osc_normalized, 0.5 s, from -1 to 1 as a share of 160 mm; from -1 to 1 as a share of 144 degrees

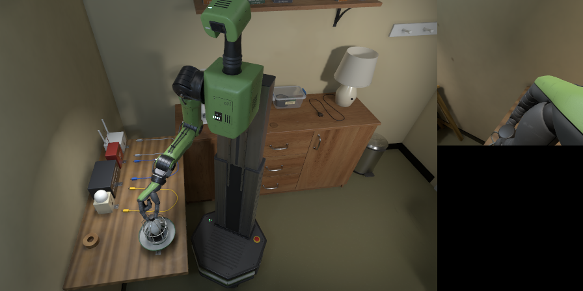R 426 -181 187, 51 49 -71, 72 -69 5, 7, tips 19 32 124, 15 63 125, 7 45 62, -10 43 56. Base. Camera 832 308 1120, -66 -31 -68, -42 91 0

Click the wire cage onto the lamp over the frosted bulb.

[-0.004, 0.013, -0.058, -0.004, -0.002, 0.005, 1.00, 0.000, 0.000, 0.000, 0.000, 0.000, 0.000, 0.000, 0.000, 0.000, 0.000, 0.000, 0.000, 0.000, 0.000, 0.000]
